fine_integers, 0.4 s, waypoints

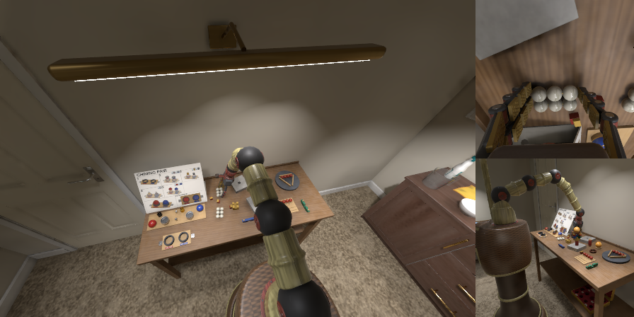R 744 127 28, 3 33 -94, -100 7 -1, 76. Camera 62 173 1057, 68 -17 -71, -24 -97 0
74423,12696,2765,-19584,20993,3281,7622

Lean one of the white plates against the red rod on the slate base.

74428,12069,9272,-20211,20055,2437,6576
